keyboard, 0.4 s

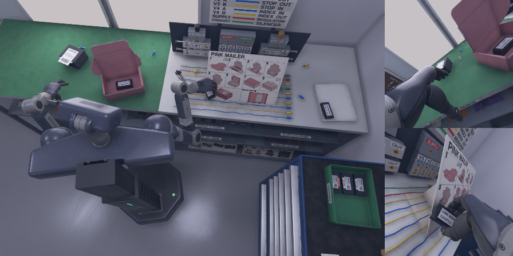R 72 1174 723, 26 95 14, 86 -30 42, 40, tips 15 21 124, 21 77 125, 4 76 125, -13 76 121, -28 73 109. L -721 1150 683, 2 96 26, -7 26 -96, 96, tips 14 12 123, 21 -106 124, 4 -106 125, -12 -107 122, -28 -103 103. Base. Camera 2140, -1 92 38, 100 1 0

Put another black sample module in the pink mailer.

R> a90 w43 i1 q11 l3 x15
